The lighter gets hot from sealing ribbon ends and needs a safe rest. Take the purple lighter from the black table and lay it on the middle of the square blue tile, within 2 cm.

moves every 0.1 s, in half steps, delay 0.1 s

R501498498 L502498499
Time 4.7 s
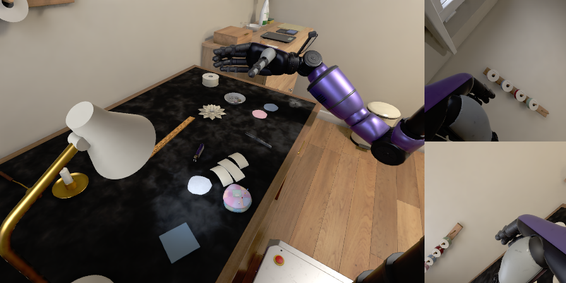C539 R525581473423507437437494577168t526482716i537682718m507683719r478684713l451681680e682632414 L397572286510509599590541487168t526518716i537318718m507317719r478316713l451319680e531627198

Ri499500500m500497500
Ri496500500m500466497r500482502l500496502
Ri493500499m501423474r501428488l503461511
Ri491500499m503405433r503397448l510407492
Rm503432425r504412407l513394444
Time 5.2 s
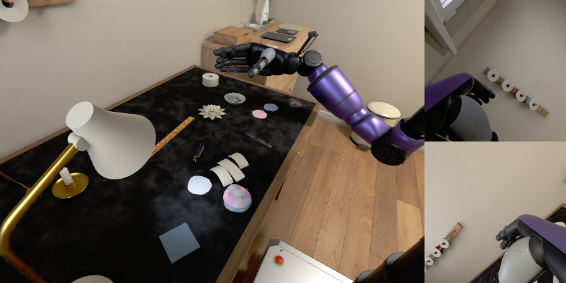C539 R525581472423507437437494577145t526482716i531682718m507624705r478634710l453656689e683632415 L397572286510509599590541487168t526518716i537318718m507317719r478316713l451319680e531627198

Rm503472446r504460419l509432421
R502498499m501494479l502481437
Rm501498489l500501476
Rm500500492r500500497l500503492
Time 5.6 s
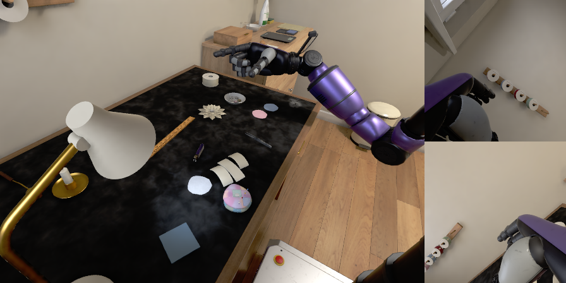C539 R525581472423507437437494577122t526481716i527682717m511576638r482570619l463566615e683632415 L397572286510509599590541487168t526518716i537318718m507317719r478316713l451319680e531627198

R501498498t500503501i500490502l501501495
R499498488503498497500t500511501i500481502
R495500472509496493500t500511501
R486500450515492488500t500512500i500488500
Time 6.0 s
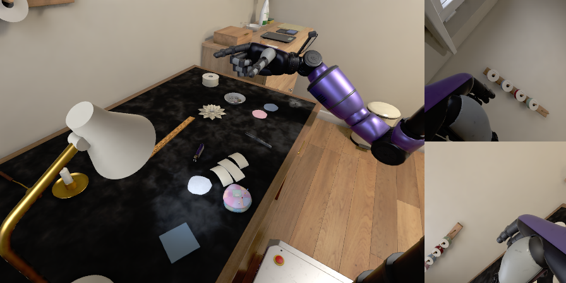C539 R525581472423508437436494577113t526485717i527671719m511577630r483570616l462568605e683632415 L397572286510509599590541487168t526518716i537318718m507317719r478316713l451319680e531627198

R483504430520490484500t500511500i500488500
R480506418526488480500t500513500i500487500
R482512414527486478500t500513500i500488500e486484547
R482514414527486478500t500512500i500488500
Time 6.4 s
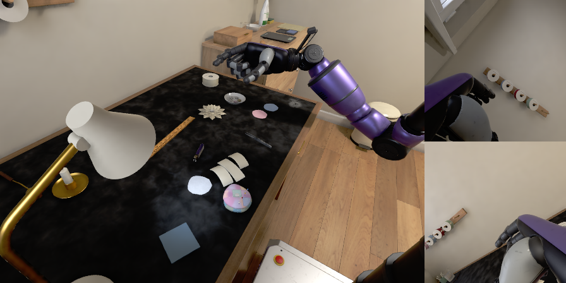C539 R521584458429526434430491571087t526501718i527654719m511577630r483570616l462568605e685629421 L397572286510509599590541487168t526518716i537318718m507317719r478316713l451319680e531627198

R482518414527486478500t500512500i500488500
R482522414527484478500t500512500i500488500
R482526414527484478500t500511500i500488500
R481528416527484478500t500511500i500488500e446484546
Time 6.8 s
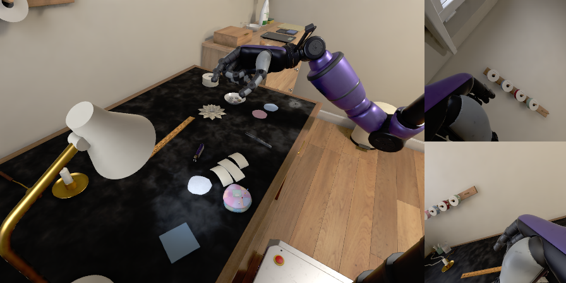C539 R518590439442550436422490562065t526517718i527639719m511577630r483570616l462568605e683626429 L397572286510509599590541487168t526518716i537318718m507317719r478316713l451319680e531627198

R479532417527484478500t500510500i500489500e436486540
R478538419527484478500t500510500i500495500e428484539
R474542422525484479500t500510500i500496500e423484536
R470546429525484479500t500510500i499498500e415484530
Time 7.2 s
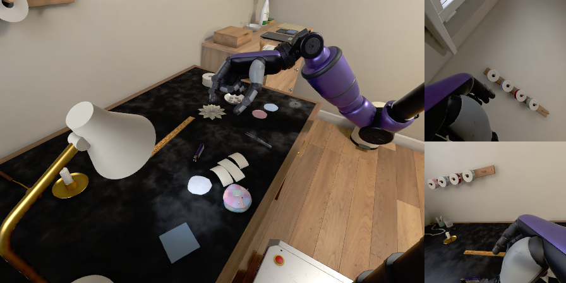C539 R514599422458571443415492552045t526530718i527626720m511576629r483570616l462568605e673624436 L397572286510510599590541487168t526518716i537318718m507317719r478316713l451319680e531627198

R466548435526484480500t500503500i500492499m500500499r500501498l501501498e411484522
R465546447522484482500t500501500i499499500m500500501r500501500l501500500e413486516
R466542460519488485500t500502500m500500501e424486510
R475532476511492493500r500500501e449492502
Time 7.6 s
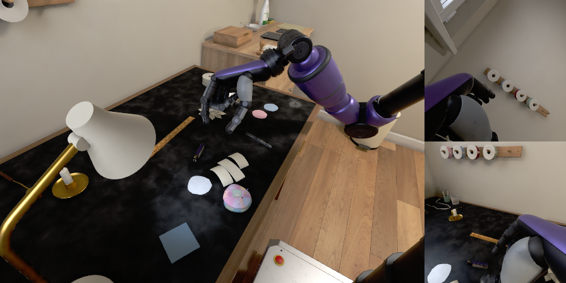C539 R509611409476585454409497542036t527537718i527622719m511576629r483570615l463569604e657621441 L397572286510510599590541487168t526518716i537318718m507317719r478316713l451319680e531627198

R484520486504496499500
R494510493
hold
hold
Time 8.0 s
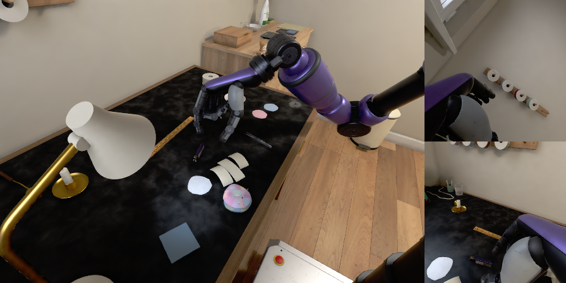C539 R505616406481589458408499539034t526540718i526624720m511576630r483570616l463568605e651620440 L397572286510510599590541487168t526518716i537318718m507317719r478316713l451319680e531627198

hold
R502498499
hold
hold
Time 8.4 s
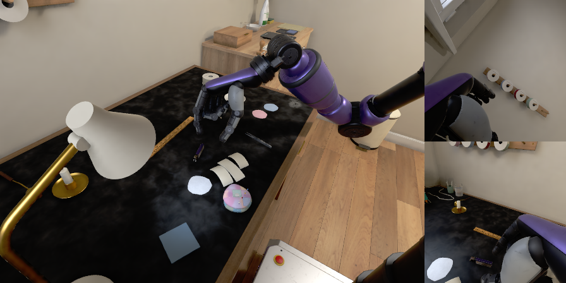C539 R505616406481589458408498539034t526540718i526624720m511576630r483570616l463568605e652620440 L397572286510509599590541487168t526518716i537318718m507317719r478316713l451319680e531627198

R504496499
hold
hold
hold
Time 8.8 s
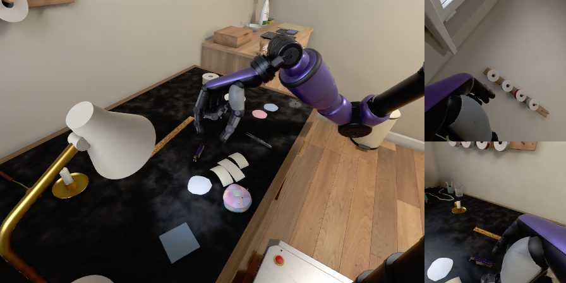C539 R505616406480588458408498539034t526540718i526624720m511576630r483570616l463568605e652620440 L397572286510509599590541487168t526518716i537318718m507317719r478316713l451319680e531627198

R492500494
R485502490
R475506484
R470510481t500505500i500495500
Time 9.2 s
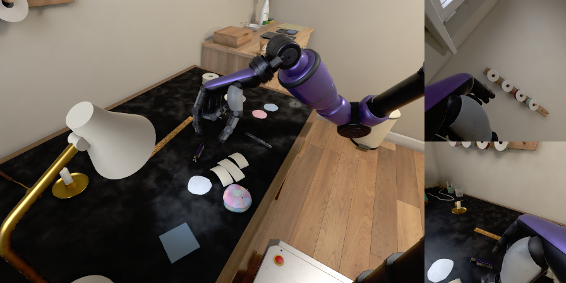C539 R503616405481588458408498539034t526540718i526624720m511576630r483570616l463568605e650621440 L397572286510509599590541487168t526518716i537318718m507317719r478316713l451319680e531627198

R469518479t500506500i500494500
R472524483501500502500t500506500
R480532487t500505500i500494500
R490534492t500504500i500494500
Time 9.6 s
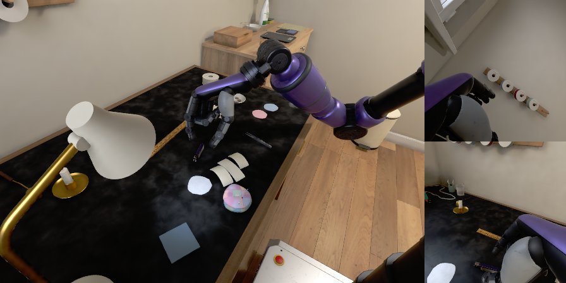C539 R497621401482589457408499538027t527545718i527620720m511576630r483570616l463568605e645621437 L397572286510510599590541487168t526518716i537318718m507317719r478316713l451319680e531627198

R497532497t500504500i500494500
R501526498t500504500i500494499
R502518499t500504500i500494499
R502510499t499504500i500494500m499500500
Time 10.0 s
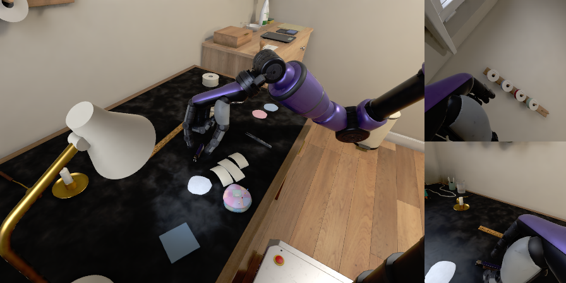C539 R495627400481588457407499538018t527550718i527613720m511576630r483570616l463568605e647623434 L397572286510510599590541487168t526518716i537318718m507317719r478316713l451319680e531627198

R502504499500500500500t499504500
Rt500504500i501496500
Rt500504500i501494500
Rt500504500m499500500
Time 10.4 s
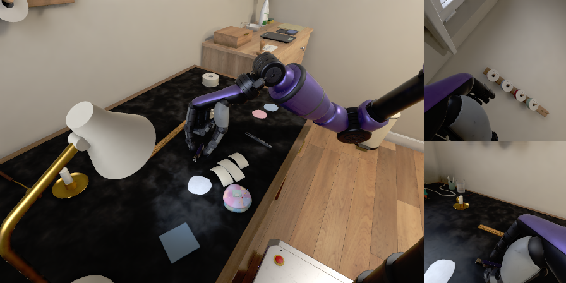C539 R495629400481588457407499538011t526555718i528608720m510576630r483570616l463568605e648623434 L397572286510509599590541487168t526518716i537318718m507317719r478316713l451319680e531627198

Rt500504500i501495500
Rt500504500i501495500
Rt500504500i501495500
Rt500504500i500495500
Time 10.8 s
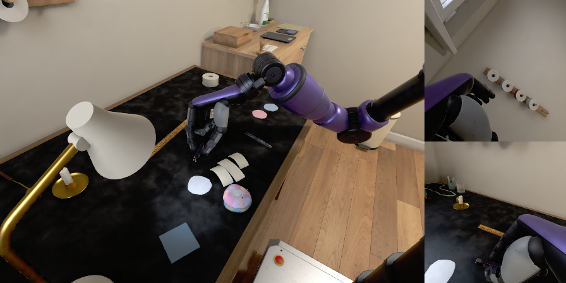C539 R495629400481588457408499538002t526560718i530601720m509576630r483570616l463568605e648623434 L397572286510509599590541487168t526518716i537318718m507317719r478316713l451319680e531627198

Rt500504500i500495500
Rt500504500i500495500
Rt500502499i500497498m501500500r500500499l500500499
Rt500506498i500493497m501500496r500501496l500501496
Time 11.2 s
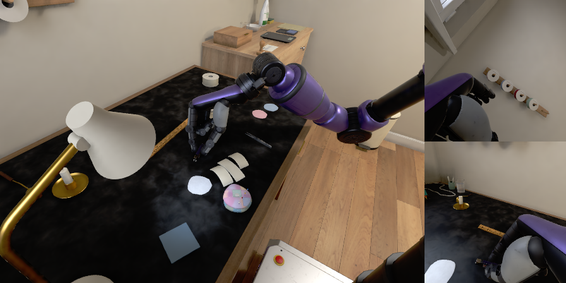C539 R495629400481588457408499538000t526563718i530597721m509576630r483570616l463568605e648623434 L397572286510509599590541487168t526518716i537318718m507317719r478316713l451319680e531627198

Rt501511496i501490495m501499494r500500495l501501495
Ri501490497m501499494r500500495l502501495
R501496498t501511497i501490497m501500494r500500495l501501496
R501488498m501500494r500501495l501501496
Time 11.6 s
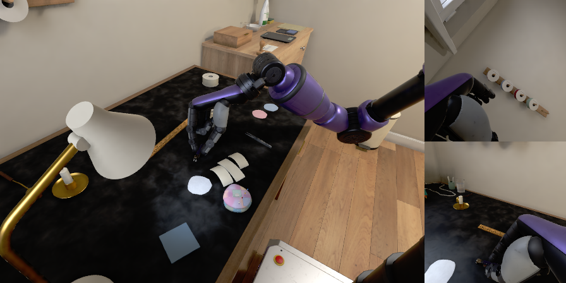C539 R495629400481588457408499538000t526564717i529596719m510575624r483570611l463569600e648623434 L397572286510509599590541487168t526518716i537318718m507317719r478316713l451319680e531627198

R501476496m500500495r500501495l501501496
R501460487m500500495r500501495l500501496
R499448475m500500495r499501495l500501496
R494444450m500500495r499501495l500501496
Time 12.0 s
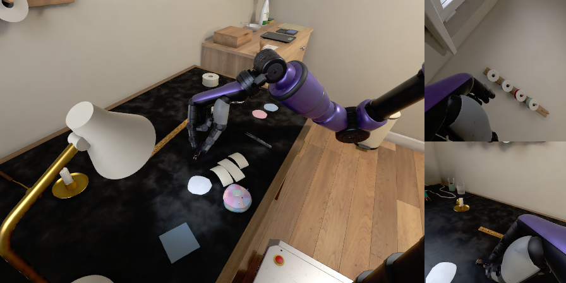C539 R495623398481588457408498538000t526564717i528596719m511576617r483571604l463571594e644622434 L397572286510509599590541487168t526518716i537318718m507317719r478316713l451319680e531627198

R492450425m500501495r499501496l500501496
R491464407
R489474399m500502497r500502498l500501498e440498464
R488484397e446484492
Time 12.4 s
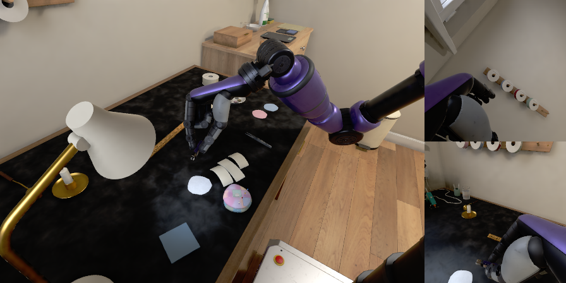C539 R493614383480588458408498539000t526564717i528596719m511577612r483572599l462572590e633623427 L397572286510509599590541487168t526518716i537318718m507317719r478316713l451319680e531627198

R488488395m500501498r500503499e447472519
R488492397e446470523
R490496397e445464527
R490498397e443456532
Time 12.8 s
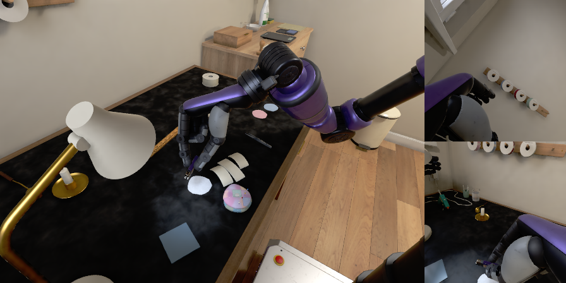C539 R491613364480589459408498539000t526564717i528596719m511579610r483575598l462573589e625619429 L397572286510510599590541487168t526518716i537318718m507317719r478316713l451319680e531627198

R491502399e445472505
R491506399e456496467
R491512399e464508446
R492514409e473508447
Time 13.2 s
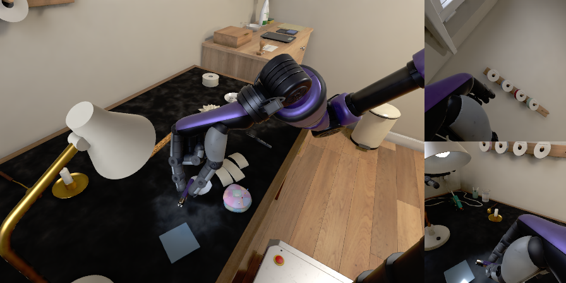C539 R488614339481589458408498539000t526564717i528596719m511579610r483575598l462573589e611615424 L397572286510510599590541487168t526518716i537318718m507317719r478316713l451319680e531627198

R495520421e483510453
R495528437e494512464
R498532455e504512478
R500528477
